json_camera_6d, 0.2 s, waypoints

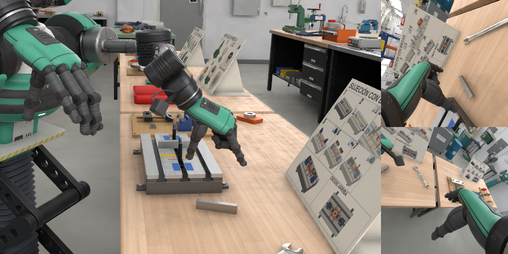R -190 -13 678, -4 96 28, 93 14 -34, 96, tips 15 -12 123, 21 106 124, 4 106 125, -13 107 122, -28 104 102. L 55 65 971, 5 83 56, -97 -10 23, 70, tips 15 11 123, 15 -104 124, 7 -44 74, -10 -40 66, -22 -39 60. Base. Camera 437, 4 -96 -27
{"right": {"position": [-0.190, -0.013, 0.678], "rotation": [0.365, -0.248, 0.897, 0.930, 0.136, -0.341], "gripper": 0.096, "thumb": [0.015, -0.012, 0.123], "index": [0.021, 0.106, 0.124], "middle": [0.004, 0.106, 0.125], "ring": [-0.013, 0.107, 0.122], "little": [-0.028, 0.104, 0.102]}, "left": {"position": [0.055, 0.065, 0.971], "rotation": [-0.244, 0.556, -0.795, -0.969, -0.100, 0.228], "gripper": 0.070, "thumb": [0.015, 0.011, 0.123], "index": [0.015, -0.104, 0.124], "middle": [0.007, -0.044, 0.074], "ring": [-0.010, -0.040, 0.066], "little": [-0.022, -0.039, 0.060]}, "base": [0.000, 0.000, 0.000]}

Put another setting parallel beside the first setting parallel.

{"right": {"position": [-0.190, -0.014, 0.679], "rotation": [0.368, -0.240, 0.898, 0.929, 0.134, -0.345], "gripper": 0.096, "thumb": [0.015, -0.012, 0.123], "index": [0.021, 0.106, 0.124], "middle": [0.004, 0.106, 0.125], "ring": [-0.013, 0.107, 0.122], "little": [-0.028, 0.104, 0.102]}, "left": {"position": [0.054, 0.104, 0.982], "rotation": [-0.272, 0.553, -0.788, -0.960, -0.102, 0.260], "gripper": 0.070, "thumb": [0.015, 0.011, 0.123], "index": [0.015, -0.104, 0.125], "middle": [0.007, -0.044, 0.074], "ring": [-0.010, -0.041, 0.066], "little": [-0.021, -0.039, 0.060]}, "base": [0.000, 0.000, 0.000]}
